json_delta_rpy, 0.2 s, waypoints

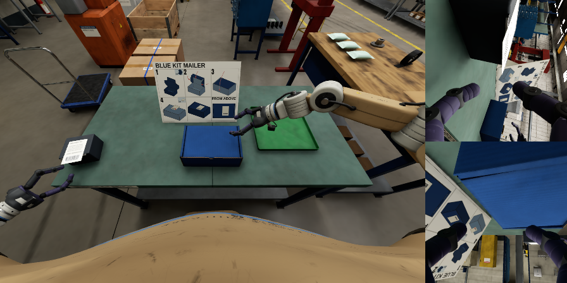R 470 -110 158, 27 69 -67, -94 34 -2, 67, tips 0 -42 146, 0 42 146. L 313 575 79, 85 -48 -22, 28 6 96, 37, tips 0 27 146, 0 -26 146. Base. Head -2 56. Camera 85 -1 615, 55 -2 -83, -4 -100 0

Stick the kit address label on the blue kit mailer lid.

{"right": {"position": {"x": 0.0, "y": 0.1, "z": 0.0}, "grip": 0.35, "thumb": {"thumb_x": 0.0, "thumb_y": 12.0, "thumb_z": 0.0}, "index": {"index_x": 0.0, "index_y": -12.0, "index_z": 0.0}}, "left": {"position": {"x": 18.9, "y": -1.4, "z": -1.0}, "rotation": {"roll": 0.4, "pitch": 0.0, "yaw": 0.5}, "grip": 0.22, "thumb": {"thumb_x": 0.0, "thumb_y": -5.0, "thumb_z": 0.0}, "index": {"index_x": 0.0, "index_y": 4.0, "index_z": 0.0}}, "base": {"forward": 0.2, "left": -0.2, "turn_left": 0.0}}
